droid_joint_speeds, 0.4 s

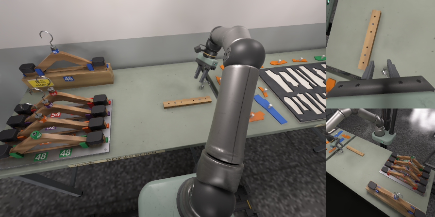R joints 27 48 12 65 5 88 -126, 593 -160 97, -25 32 -91, 93 33 -14, 36. Torso joints 422. Base. Camera 7 138 627, 61 -10 -79, -16 -99 0

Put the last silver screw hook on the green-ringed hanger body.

[0.13, 0.49, 0.12, -0.71, -0.17, 0.32, -0.82, 0.67, 0.000, 0.000, 0.000, 0.000]
